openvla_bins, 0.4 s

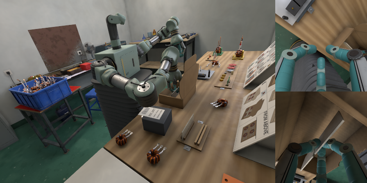R 240 -6 819, 28 79 54, -77 -15 62, 1, tips 0 -9 147, 6 5 146, -6 5 146. L 322 -274 986, 28 95 15, 48 0 -88, 24, tips 0 20 147, 17 -10 147, -18 -10 147. Base. Camera 472, -16 -88 -46

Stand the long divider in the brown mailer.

129 135 132 128 128 128 0 127 129 128 129 128 129 127 128 129 128 128 128 128 128 128 43 128 128 128 128 128 128 128 128 128 128 128 128
